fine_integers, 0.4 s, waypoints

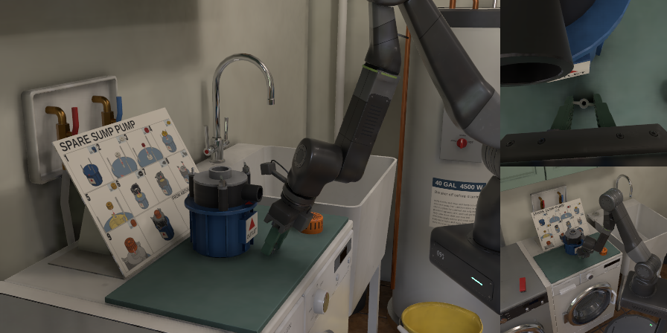R 515 -164 28, 30 -32 -90, -72 -69 0, 31. Camera 855 976 530, -24 -93 -27, -97 25 -1
51533,-16444,2811,26675,-11368,6096,3059

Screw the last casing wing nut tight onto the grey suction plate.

50374,-14854,10694,26578,-11436,6159,2096
